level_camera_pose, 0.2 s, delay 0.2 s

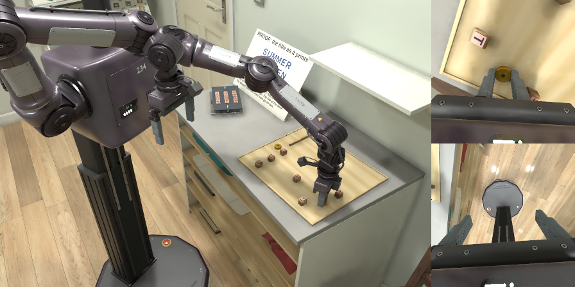R -128 578 811, 0 100 0, -59 0 -81, 110. L 324 982 923, 0 100 1, 53 -1 85, 26. Base. Camera 1004, -3 62 79, 100 4 0
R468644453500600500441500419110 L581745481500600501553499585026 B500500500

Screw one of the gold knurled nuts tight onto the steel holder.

L581745481500600501553499585015
